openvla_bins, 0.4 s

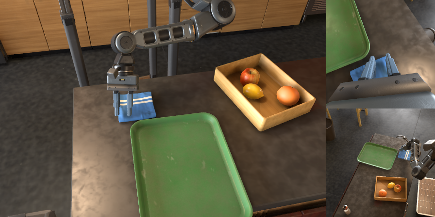R -131 11 975, -2 99 17, -100 -3 4, 30. Camera 750, 0 -69 -72

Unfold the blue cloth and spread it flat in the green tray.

128 130 130 128 128 128 83
